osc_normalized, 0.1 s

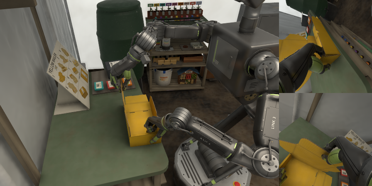R 582 34 1024, 4 0 -100, 100 -7 4, 0, tips 15 39 124, 25 51 126, 6 52 125, -11 43 56, -22 41 51. L 484 154 821, 50 4 -86, 3 100 7, 20, tips 15 -29 124, 24 -65 126, 6 -64 125, -10 -41 70, -22 -39 60. Base. Camera 639 728 1504, -15 -79 -59, -98 22 -3

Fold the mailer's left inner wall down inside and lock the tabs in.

[0.000, 0.000, 0.000, 0.000, 0.000, 0.000, 1.00, 0.000, 0.000, 0.000, 0.000, 0.000, 0.000, 0.000, 0.000, 0.000, 0.000, 0.000, 0.000, 0.000, 0.000, 0.000, 0.000, 0.000, 0.000, 0.000, 0.000, 0.000, 0.58, 0.000, 0.000, 0.000, 0.000, 0.000, 0.000, 0.000, 0.000, 0.000, 0.002, 0.000, -0.006, 0.000, 0.000, 0.000, 0.000, 0.000, 0.000]
